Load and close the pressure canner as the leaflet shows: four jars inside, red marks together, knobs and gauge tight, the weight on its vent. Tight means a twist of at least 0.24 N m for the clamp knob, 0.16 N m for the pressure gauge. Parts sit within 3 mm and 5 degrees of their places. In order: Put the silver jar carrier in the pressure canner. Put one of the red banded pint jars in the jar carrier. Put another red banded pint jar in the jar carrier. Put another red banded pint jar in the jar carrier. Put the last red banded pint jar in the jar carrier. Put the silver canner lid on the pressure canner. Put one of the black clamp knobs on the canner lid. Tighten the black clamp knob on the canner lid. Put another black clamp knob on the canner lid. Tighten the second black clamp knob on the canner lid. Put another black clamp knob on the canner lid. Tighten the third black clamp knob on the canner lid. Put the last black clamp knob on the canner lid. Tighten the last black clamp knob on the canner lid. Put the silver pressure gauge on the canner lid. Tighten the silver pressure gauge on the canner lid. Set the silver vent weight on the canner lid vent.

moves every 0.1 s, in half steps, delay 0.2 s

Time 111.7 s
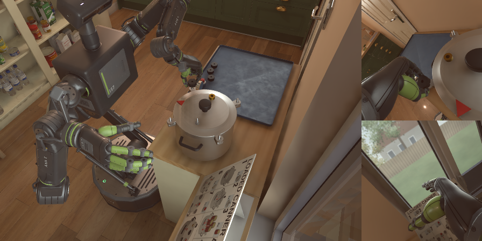C550 R473625339592525530535480409096t515488623i521606624m504606625r487607622l472604602e392690340 L503678445501600503412502453019t514477624i515430625m506455564r490457556l478458551e496610505

L500508504
L500508504
L499506502
L499498502t502490498i502508499
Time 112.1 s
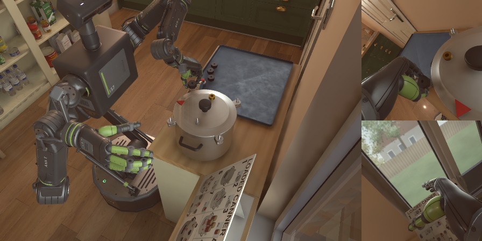C550 R473625339592525530535480409096t515488623i521606624m504606625r487607622l472604602e392689340 L503680445500600503412502453019t514477624i515430625m506455564r490457556l478458551e497610504

Lt502489498i502510498m500500499
hold
hold
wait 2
L501498503499528502500t501492499i500507499
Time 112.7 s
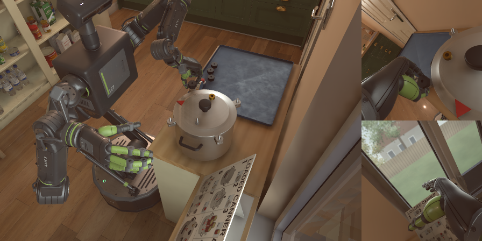C550 R473625339592525530535480409096t515488623i521606624m504606625r487607622l472604602e392690340 L503680445500600503412502453019t515476624i515430625m506455563r490457556l478458551e497610504

L501500503499558502500
L501500503500582500500t501492498
L499500502500600500500t501491498i502509498e521530591
L499500502499610502500t500489498i502511498
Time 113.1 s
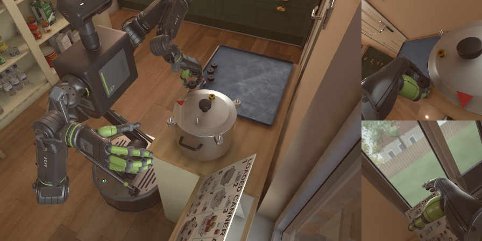C550 R473625339592525530535480409096t515488623i521606624m504606625r487607622l472604602e392690340 L503680445500600503404501472019t515476625i514430625m506455563r490457556l478458551e499612510

L501500503497610501500t500487497i502512497
L501500503498604499500t500487497i502514497e514564596
L501500503500602500500t500484496i502516496
L499500502500596500500t500482496i503516496
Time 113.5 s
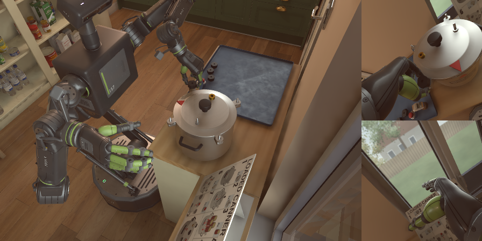C550 R473625339592525530535480409096t515488623i521606624m504606625r487607622l472604602e392690340 L503680445500600502417499556018t516476624i515431625m506455563r490457556l478458551e504622531

L501500503498592499500
L501500503500590500500e519566519
L501502503500592500500e530582496
L501502503502596501500e538592468
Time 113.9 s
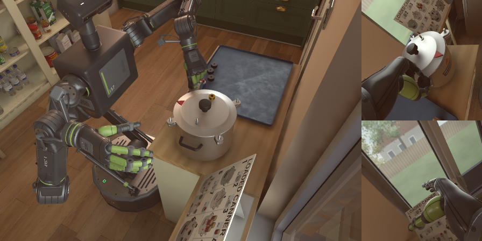C550 R473625339592525530535480409096t515488623i521606624m504606625r487607622l472604602e392690340 L503680445502600502474499597018t516475624i515430625m506455563r490457556l478458551e506635544

L501502503502604501500
L499502502501608503500t499484495i502518495
L499502502501610503500
L498502504502604501500
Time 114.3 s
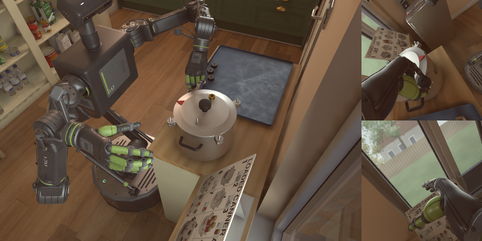C550 R473625339592525530535480409096t515488623i521606624m504606625r487607622l472604602e392690340 L503680445501600500546499589017t517475624i516430625m506455563r490457556l478458551e512651539

L496502503502566501500
L498502504502526501500
hold
L498500504
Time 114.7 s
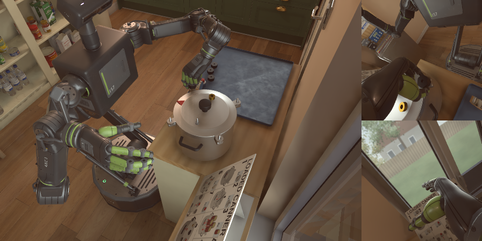C550 R473625339592525530535481409096t515488623i521606624m504606625r487607622l472604602e392690340 L503680444500600499587500549018t516475624i515430625m506455563r490457556l478458551e517656524

Lt499488497i502513497
Lt500496499i501504499
L499498502501494498500t500501500i500499500
L497498501499472497500t500503500i500497500
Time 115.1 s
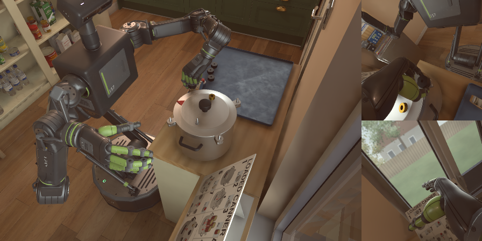C550 R473625339592525530535480409096t515488623i521606624m504606625r487607622l472604602e392690340 L503680444500600500588501547018t515475624i515430625m506455563r490457556l478458551e517656523

L497498501499446497500t500504500i500496500
L498496504498424499500e485486562
L498496504500408500500t500502500m500500501
L499496502499402502500t500502500i500499500m500501505r500502504l500502504
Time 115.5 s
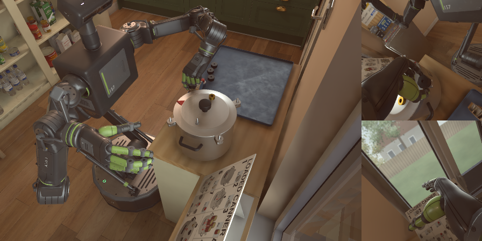C550 R473625339592525530535480409096t515488623i521606624m504606625r487607622l472604602e392690340 L503680444501600500572499570024t515479624i515426625m506455563r490457556l478458551e516656528

L500496500497402501500m500500506r500501503l500501503
L499496502498402499500m500500506r500502507l501502506e480462532
L499496502500404500500m500500506
L497496501499404502500m500501505r500501505l501501504
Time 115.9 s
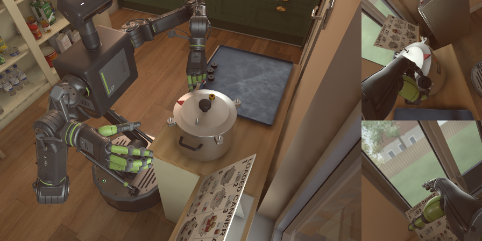C550 R473625339592525530535480409096t515488623i521606624m504606625r487607622l472604602e392690340 L503680444501600500516499599026t515481624i515425625m506456567r490459559l478460554e512651541

L497498501497406501500
L499498502498404499500r500500502e500444450
L500498500500400500500m500500501l500500501
L498498499500400500500
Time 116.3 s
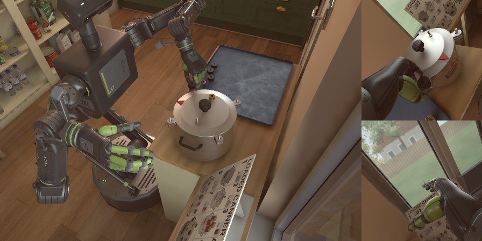C550 R473625339592525530535480409096t515488623i521606624m504606625r487607622l472604602e392690340 L503680444501600501440500580026t515481624i515425625m506457574r490460565l479461559e510642540

L497498501502400501500e495444404
L496498503502400501500e478430406
L496498503502400501500e451406410
L496498503502400501500e429396414
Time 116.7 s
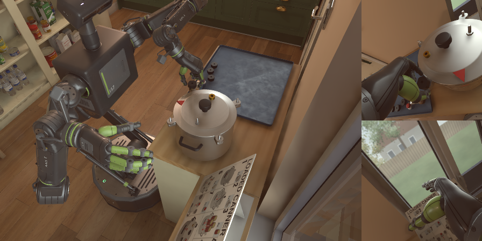C550 R473625339592525530535480409096t515488623i521606624m504606625r487607622l472604602e392690340 L503680444501600501404500527026t515481624i515425625m506457574r490460566l478461560e510630523

L498496504502402501500e424412418
L499496502500432500500e448450445
hold
L502498505500496500500
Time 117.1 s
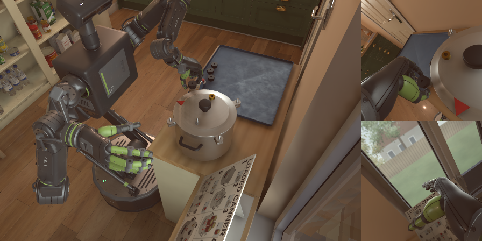C550 R473625339592525530535480409096t515488623i521606624m504606625r487607622l472604602e392690340 L503680445500600502414501449026t515481624i515425625m506457574r490460566l478461560e497610505

L500498504
Lt500497500i500503500
L497500501t500489500i500511500
L500500504i500511500
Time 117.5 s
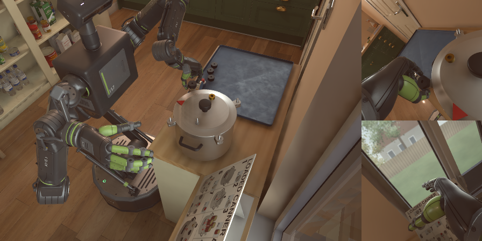C550 R473625339592525530535480409096t515488623i521606624m504606625r487607622l472604602e392689340 L503680445500600502417501444026t515481624i515425625m506457574r490460566l478461560e494608502

Lt500490500i500500499
L499500506500502500500t500498499i501505498m500500499r500500499l500500499
L499502506500522500500t501491497i502512497m500500497r500500497l501500498
L502502505500548500500t500486496i502518496l501500497
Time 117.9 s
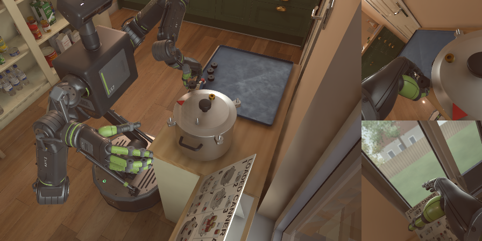C550 R473625339592525530535480409096t515488623i521606624m504606625r487607622l472604602e392690340 L503680445500600502417501444018t516475625i515428625m506457574r490460566l478461560e494608502

L502500505500572500500m500500497r500500497
L500500504500590500500t500484496m500500497r500500497l501499497e520518577
L500500504500598500500t499483496m500500497r500500497
L500500504500600500500m500500497r500500497l501499498
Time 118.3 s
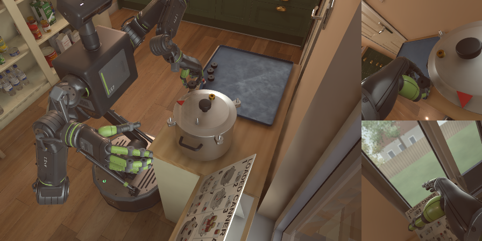C550 R473625339592525530535480409096t515488623i521606624m504606625r487607622l472604602e392689340 L503680445500600502402501482017t517476624i515431625m506457571r490460563l479461557e497609510

L500500504500600500500m500500497r500499497l500500498e520556597
L502500505500600500500
L502500505500598500500m500500497r500499497l500500498
L502502505500594500500e510560565
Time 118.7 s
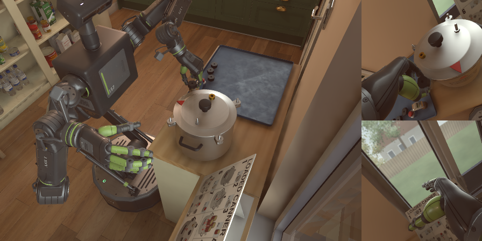C550 R473625339592525530535480409096t515488623i521606624m504606625r487607622l472604602e392690340 L503680445500600503411499545017t517476624i515431625m507457567r490460559l479460554e501618530

L504502505500590500500
L504502505499588502500t498484496m500499498r500499499l500499499e520566527
L504502505499588502500e530584507
L504502505499592502500
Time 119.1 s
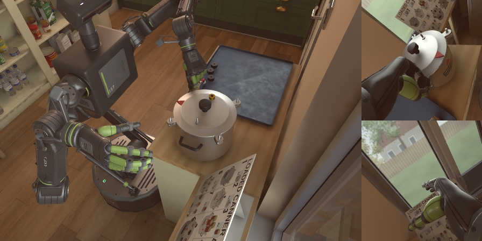C550 R473625339592525530535480409096t515488623i521606624m504606625r487607622l472604602e392690340 L503680445501600503470498595017t517475624i515431625m507456564r490459557l479460552e504631543

L504504505499596502500r499499499l500499499
L504504502500598500500
L504502502502598501500
L504502502501600503500
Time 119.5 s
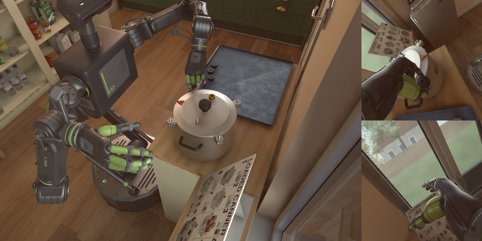C550 R473625339592525530535480409096t515488623i521606624m504606625r487607622l472604602e392690340 L502680445501600501538499593017t517475624i515430625m507456563r490458556l478459551e510645542

L502502501501588503500e520514425
L500502500501552503500
Lt497485496i503517496m500499500
hold
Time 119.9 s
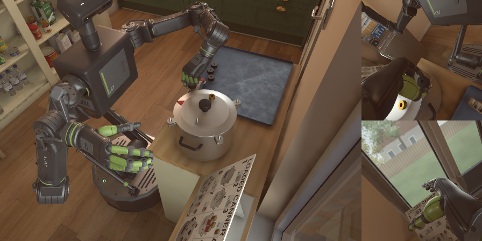C550 R473625339592525530535480409096t515488623i521606624m504606625r487607622l472604602e392690340 L503679445501600500587499550017t517475624i515430625m507456563r490457556l478458551e515650527

hold
L500502500500500500500t499490498i501511498
L501500498498494499500t500497500i499502500
L501500498498468499500t501501500i499498500
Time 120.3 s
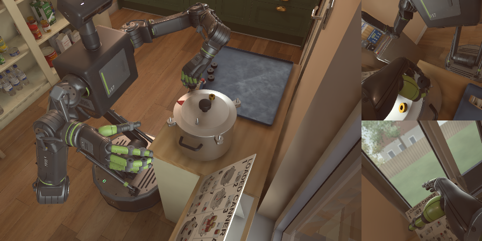C550 R473625339592525530535480409096t515488623i521606624m504606625r487607622l472604602e392690340 L503679445500600500588500547018t515475624i516431625m507455563r490457556l478458551e516650525

L500500500500440500500t501503500i500496500
L499500502500414500500t500504500i500496500e479480568
L497496501498398499500
L497494501497394501500t500503500m500501502r500501502l500501501e466454563
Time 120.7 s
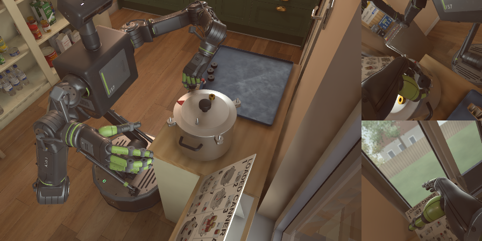C550 R473625339592525530535481409096t515488623i521606624m504606625r487607622l472604602e392690340 L503680444501600500569499572022t516478624i516427625m507455563r490457556l478458551e515650531

L497494501497398501500t499502500m500501505r500501504l500501504e458428548
L497494501497406501500i499499500m500500506r500502507l501502506e456414526
L497496501497412501500m500500506l500500504
L500496500499412502500m500500505l500500502
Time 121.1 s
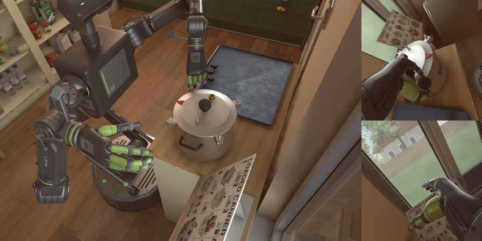C550 R473625339592525530535480409096t515488623i521606624m504606625r487607622l472604602e392690340 L503680444501600501500499600026t516481624i516425626m507456566r490459559l478459553e507639544

L500498500500410500500m500501505r500500502l500500502e479434464
L498498499500410500500r500500502
L497496501500402500500r500500502
L499496502500392500500r500500502l501500501e473424403
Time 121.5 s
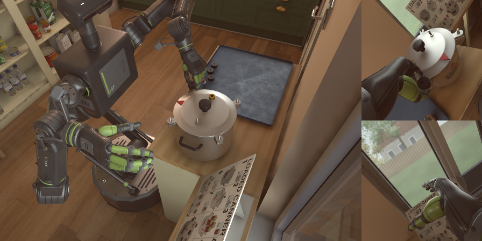C550 R473625339592525530535480409096t515488623i521606624m504606625r487607622l472604602e392690340 L503680444501600501445499583026t515482624i515425626m507456572r490460563l478460557e501625541

L499498502500390500500l501500501
L497500501500390500500e466444386
L499500502502388501500l500501501
L499498502502390501500
